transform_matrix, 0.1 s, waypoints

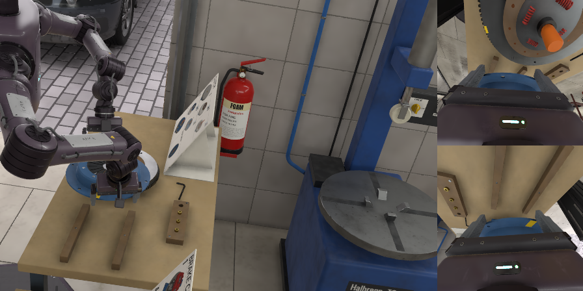R 354 -231 159, -2 41 -91, -100 -6 0, 110. L 336 27 157, 0 -42 -91, 100 6 -2, 110. Base. Camera 237 -1463 1119, 27 82 -51, 96 -22 15
right matrix: 0.060 -0.998 -0.024 0.354 -0.909 -0.064 0.412 -0.231 -0.413 -0.003 -0.911 0.159; gripper: 0.110
left matrix: -0.067 0.998 0.003 0.336 0.906 0.063 -0.418 0.027 -0.417 -0.025 -0.909 0.157; gripper: 0.110
base: 0.000 0.000 0.000

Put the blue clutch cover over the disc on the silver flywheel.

right matrix: -0.138 -0.988 0.070 0.341 -0.880 0.154 0.450 -0.161 -0.455 0.001 -0.890 0.175
left matrix: 0.136 0.988 -0.075 0.379 0.882 -0.155 -0.445 0.072 -0.451 -0.006 -0.893 0.175
